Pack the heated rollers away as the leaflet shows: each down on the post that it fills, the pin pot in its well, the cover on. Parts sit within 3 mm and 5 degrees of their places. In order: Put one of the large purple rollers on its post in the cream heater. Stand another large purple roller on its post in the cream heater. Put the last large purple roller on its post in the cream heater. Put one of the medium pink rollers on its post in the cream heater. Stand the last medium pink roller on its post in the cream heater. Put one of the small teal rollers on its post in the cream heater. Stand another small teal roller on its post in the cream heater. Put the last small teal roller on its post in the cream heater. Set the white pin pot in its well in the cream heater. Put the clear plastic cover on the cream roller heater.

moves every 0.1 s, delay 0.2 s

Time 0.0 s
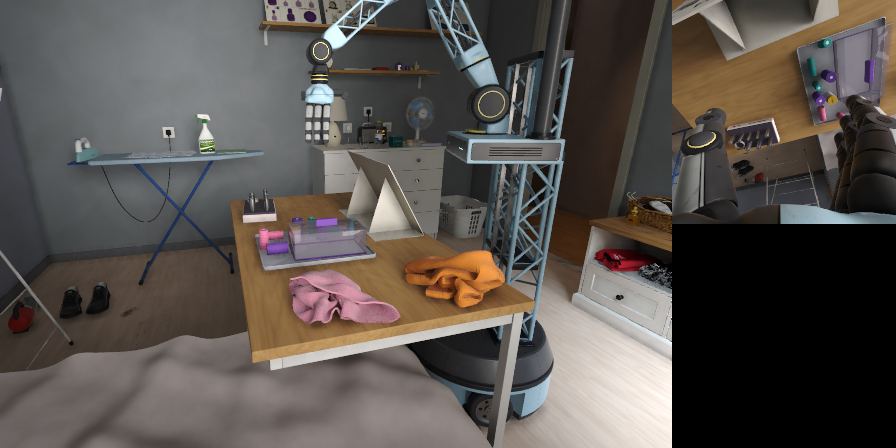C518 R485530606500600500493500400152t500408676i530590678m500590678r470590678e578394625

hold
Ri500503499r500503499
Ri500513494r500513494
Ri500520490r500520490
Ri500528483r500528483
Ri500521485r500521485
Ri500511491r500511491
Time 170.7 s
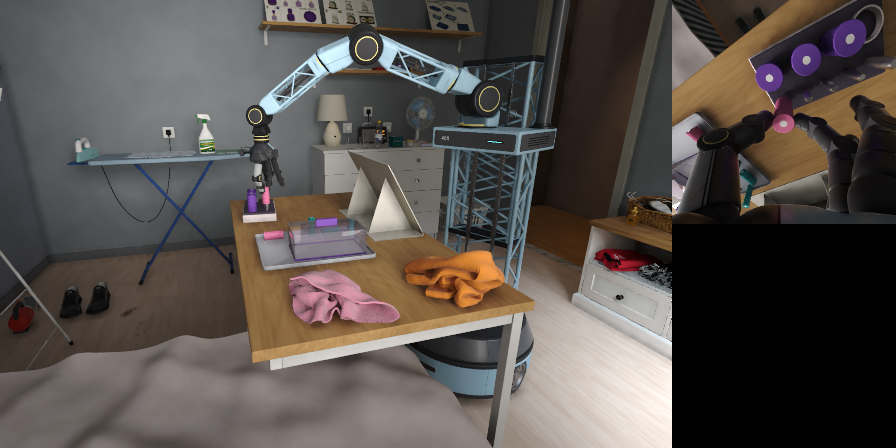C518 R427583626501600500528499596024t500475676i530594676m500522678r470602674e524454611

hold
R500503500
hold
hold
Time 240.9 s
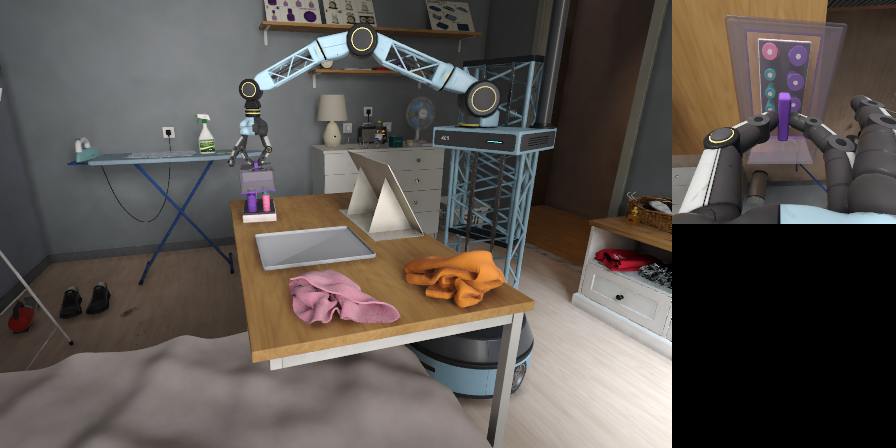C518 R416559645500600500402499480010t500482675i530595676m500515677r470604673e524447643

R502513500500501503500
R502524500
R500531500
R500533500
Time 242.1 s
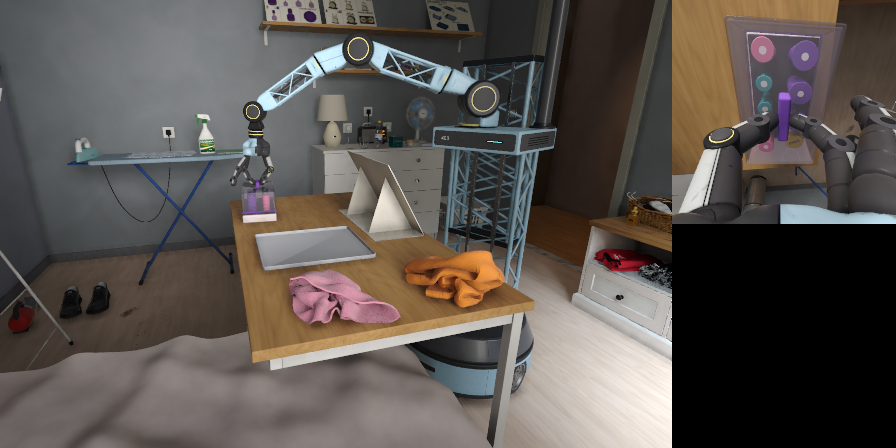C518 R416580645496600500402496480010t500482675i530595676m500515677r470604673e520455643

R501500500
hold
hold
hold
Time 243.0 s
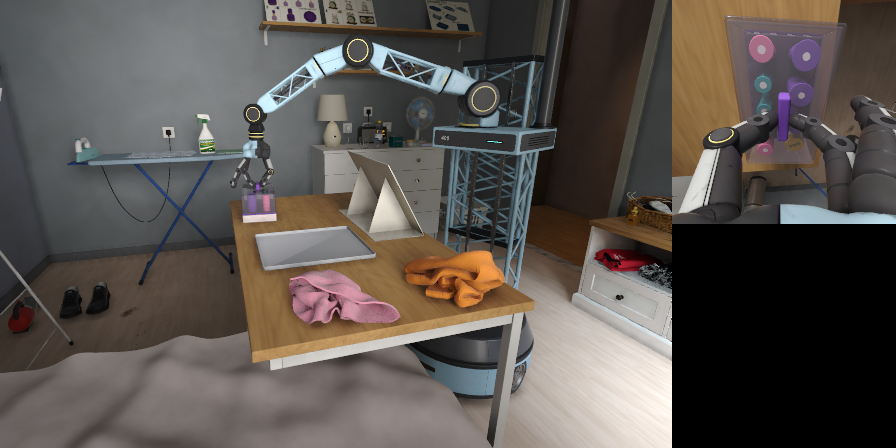C518 R416582645496600500402496480011t500481675i530595676m500516677r470604673e520456643

Rt500499500i500502499m500501500r500501499
Rt500495500i500505497m500505500r500503498
Rt500490500i500515492m500509500r500512492
Rt500488500i500520488m500512500r500514490
Rt500488500i500519488m500513500r500511492
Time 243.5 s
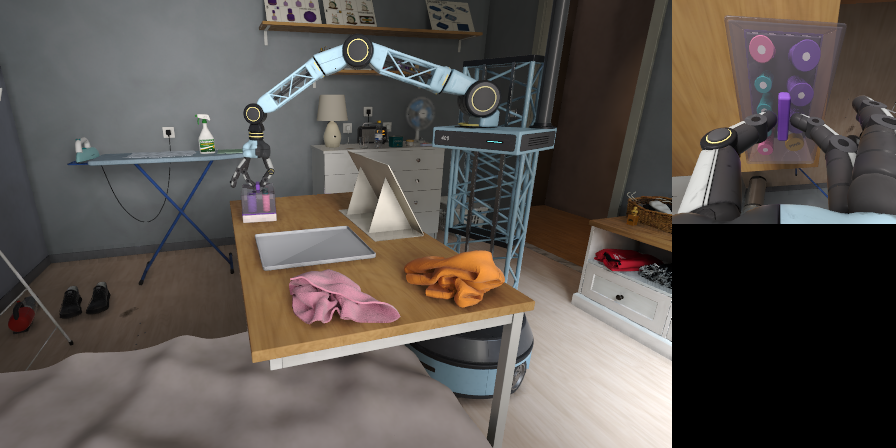C518 R416581645496600500402496480019t500477676i530598674m500520678r470605672e520456643

Rt500488500i500513491m500512500r500506495
Rt500489500i500509493m500511500
Rr500505496
Ri500502498r500505496
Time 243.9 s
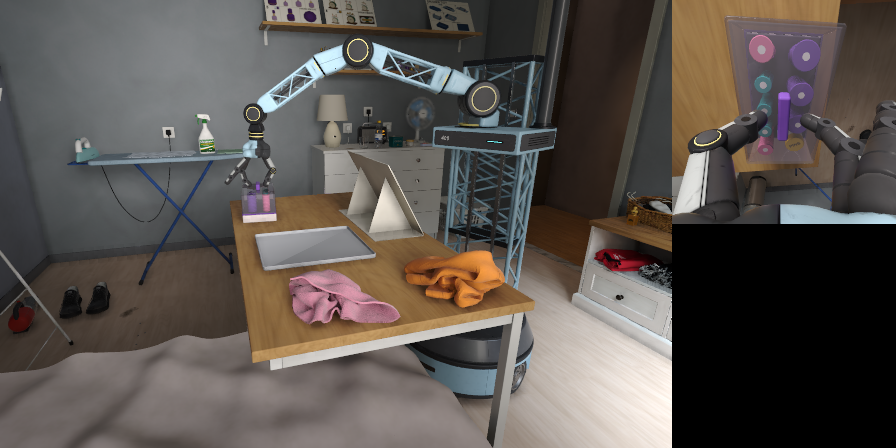C518 R416581645496600500402496480048t500463676i530621660m500535678r470617664e520456643

Ri500502498r500505496
Rr500505495
Ri500503497
Rr500504496
R500497500i500504497r500503497
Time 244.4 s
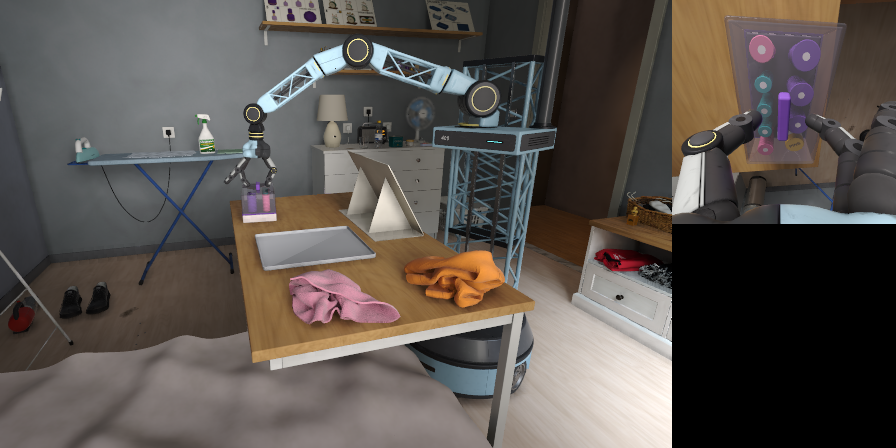C518 R416582645496600500402496480059t500458676i530622659m500540678r470621660e520456643

R500494500r500503497
R500486500i500502498
R501476500r500503497
R500462500r500503497
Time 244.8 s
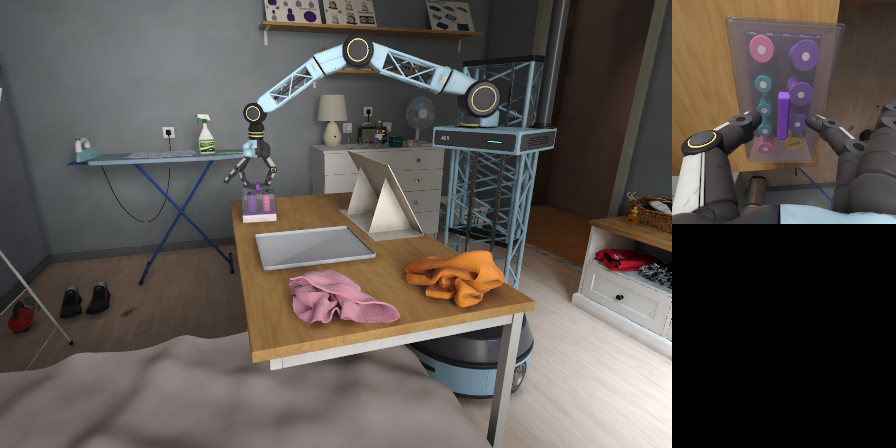C518 R416581645496600500402496480059t500458676i530624658m500540678r470620661e520455643

R501451500r500503497
R500447500r500506494
R500451499
R500461499
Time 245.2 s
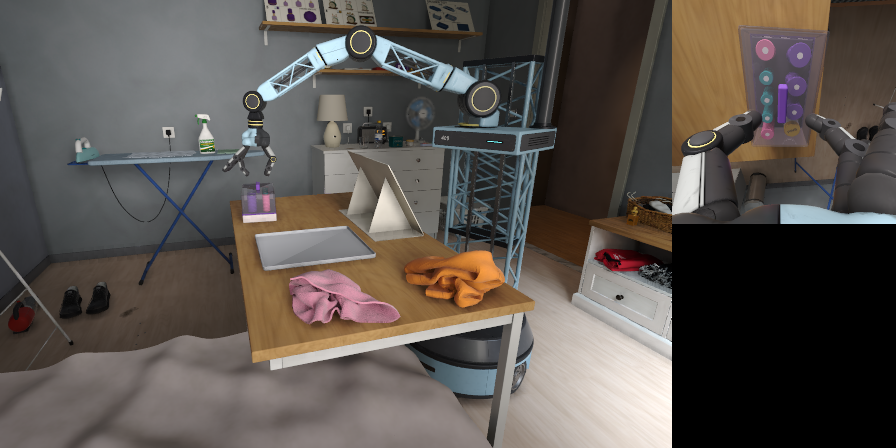C518 R416570645496600500402496480059t500458676i530625657m500540678r470618663e523448643

R500472500
R500483500
hold
hold
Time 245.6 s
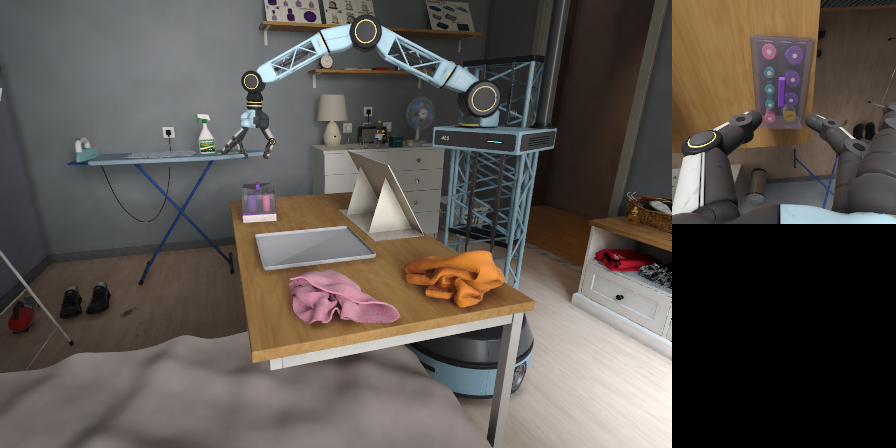C518 R416552644496600500402496480059t500458676i530625657m500540678r470619662e527440643

hold
hold
hold
hold
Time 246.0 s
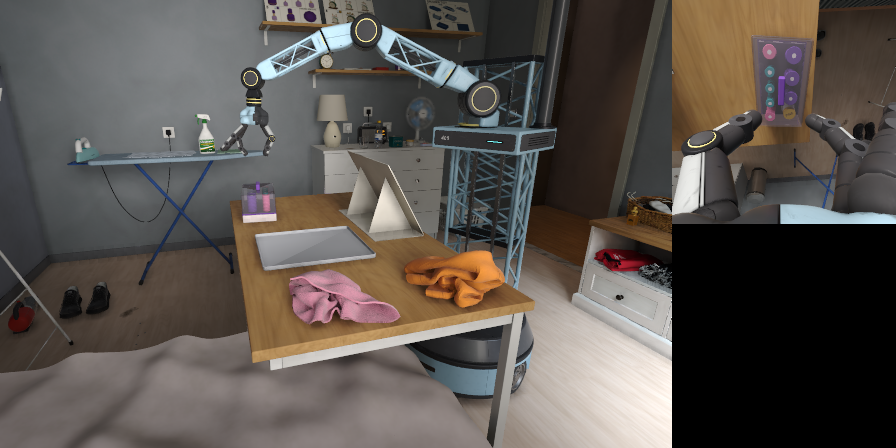C518 R416549644496600500402496480059t500458676i530625657m500540678r470619662e527440643

hold
hold
hold
hold
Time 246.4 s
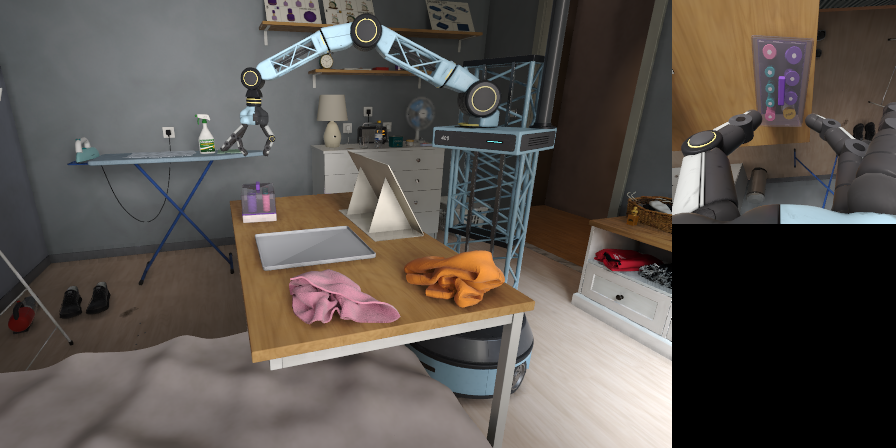C518 R416549644496600500402496480059t500458676i530625657m500540678r470619662e527440643

hold
hold
hold
hold
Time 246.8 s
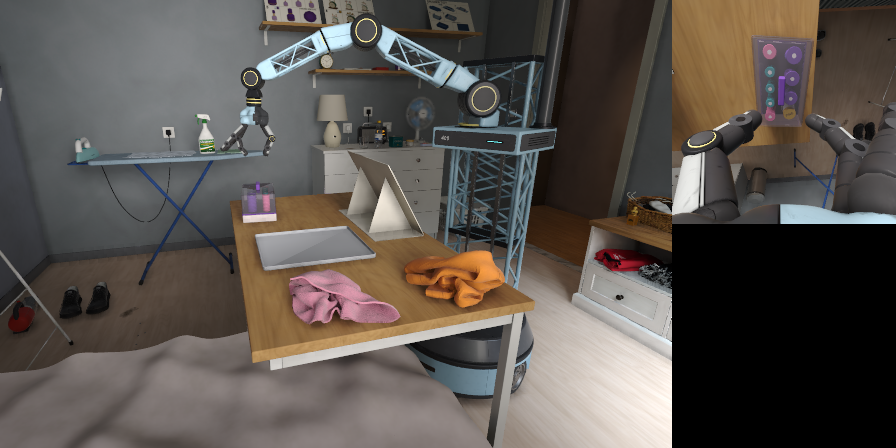C518 R416549644496600500402496480059t500458676i530625657m500540678r470619662e527440643

done
